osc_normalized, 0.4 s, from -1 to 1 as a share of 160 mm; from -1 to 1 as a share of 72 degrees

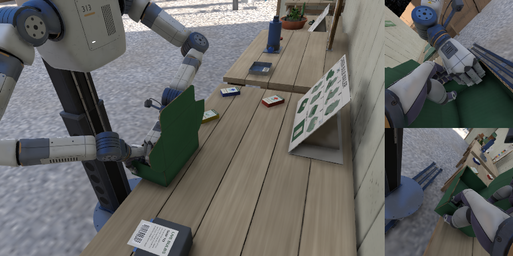R 282 -171 38, 0 0 -100, -3 100 0, 5, tips 15 38 123, 21 59 125, 4 57 124, -13 58 121, -27 57 109. L 360 -148 93, 5 -25 -97, 7 97 -24, 33, tips 15 -23 124, 21 -69 126, 4 -72 125, -13 -72 122, -27 -74 110. Base. Camera 793 -682 688, -38 72 -58, 91 41 -7

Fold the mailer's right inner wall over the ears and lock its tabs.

[0.022, 0.000, -0.001, 0.000, 0.000, 0.000, 1.00, 0.000, 0.000, 0.000, 0.000, 0.000, 0.000, 0.000, 0.000, 0.000, 0.000, 0.000, 0.000, 0.000, 0.000, 0.000, -0.053, 0.540, 0.166, 0.120, 0.040, 0.120, -0.59, 0.000, 0.066, 0.000, -0.005, -0.072, -0.003, 0.000, -0.067, 0.001, 0.000, -0.077, 0.004, -0.001, -0.057, -0.010, 0.000, 0.000, 0.000]
